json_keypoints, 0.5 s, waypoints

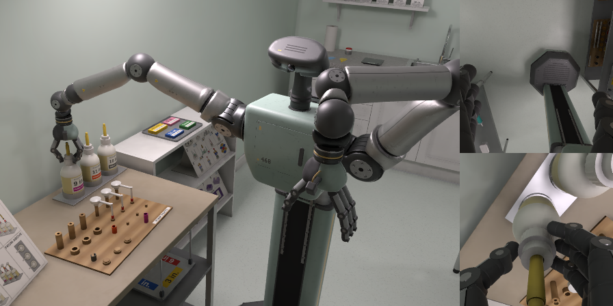R 310 -835 177, 1 0 -100, -80 60 -1, 38, tips 0 -28 146, 23 21 147, 0 28 147, -23 21 146. L 425 233 420, 0 0 -100, 0 -100 0, 126, tips 0 76 145, 23 -74 147, 0 -74 147, -23 -74 147. Base. Camera 1174 481 940, -75 -49 -44, -56 82 5
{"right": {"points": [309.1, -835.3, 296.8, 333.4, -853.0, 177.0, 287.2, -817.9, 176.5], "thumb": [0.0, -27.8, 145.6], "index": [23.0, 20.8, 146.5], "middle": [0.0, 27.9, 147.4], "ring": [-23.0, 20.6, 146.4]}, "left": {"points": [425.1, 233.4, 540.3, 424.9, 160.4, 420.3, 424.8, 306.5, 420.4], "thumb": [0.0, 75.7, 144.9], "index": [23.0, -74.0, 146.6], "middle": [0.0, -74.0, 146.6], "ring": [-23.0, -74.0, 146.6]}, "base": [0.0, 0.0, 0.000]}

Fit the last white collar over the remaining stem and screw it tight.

{"right": {"points": [309.4, -836.1, 296.2, 317.7, -855.3, 176.3, 302.6, -817.7, 176.0], "thumb": [0.0, -6.1, 137.2], "index": [23.0, 13.0, 143.7], "middle": [0.0, 10.5, 142.7], "ring": [-23.0, 12.4, 143.5]}, "left": {"points": [425.0, 233.2, 540.4, 424.9, 160.1, 420.4, 424.8, 306.2, 420.4]}}
